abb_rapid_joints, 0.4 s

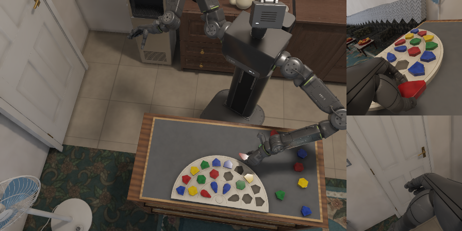R joints 30 139 -21 140 -117 63 -8, 395 -458 468, 84 -10 -53, -15 -99 -6, 81, tips 13 -10 103, 18 89 104, 3 90 105, -11 90 102, -24 88 86. L joints 51 78 -84 117 44 -24 68, 443 260 84, -2 -42 -91, -100 1 1, 18, tips 13 -17 104, 12 -59 105, 6 -36 54, -8 -33 49, -18 -33 44. Torso joints 768. Base. Camera 962 266 1570, -30 -28 -91, -60 80 -5
T_ROB_R: MoveAbsJ [29.7,138.9,-21.1,139.5,-117.4,63.3,-8.4], vmax, fine, tool0;
T_ROB_R: g_MoveTo 80.6;
T_ROB_R: Set_thumb [12.5,-10.4,103.3];
T_ROB_R: Set_index [17.8,89.0,104.3];
T_ROB_R: Set_middle [3.3,89.6,105.3];
T_ROB_R: Set_ring [-10.6,89.9,102.2];
T_ROB_R: Set_little [-23.6,87.9,85.8];
T_ROB_L: MoveAbsJ [51.1,78.5,-84.4,117.2,44.5,-24.5,68.2], vmax, fine, tool0;
T_ROB_L: g_MoveTo 17.9;
T_ROB_L: Set_thumb [12.7,-17.3,104.2];
T_ROB_L: Set_index [12.5,-59.2,105.5];
T_ROB_L: Set_middle [5.6,-36.4,54.2];
T_ROB_L: Set_ring [-8.2,-33.2,49.0];
T_ROB_L: Set_little [-17.9,-33.0,44.1];
Set_torso [767.6];
Set_base [0.0,0.0,0.0];

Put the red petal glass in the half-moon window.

T_ROB_R: MoveAbsJ [29.7,138.9,-21.2,139.6,-117.5,63.2,-8.4], vmax, fine, tool0;
T_ROB_L: MoveAbsJ [51.0,63.1,-74.5,100.1,29.8,-45.6,99.8], vmax, fine, tool0;
T_ROB_L: g_MoveTo 3.1;
T_ROB_L: Set_thumb [13.6,-27.6,102.3];
T_ROB_L: Set_index [13.8,-48.5,103.2];
T_ROB_L: Set_middle [5.6,-36.9,53.4];
T_ROB_L: Set_ring [-8.2,-33.7,48.3];
T_ROB_L: Set_little [-17.7,-34.0,43.9];
Set_base [0.1,-0.2,0.0];
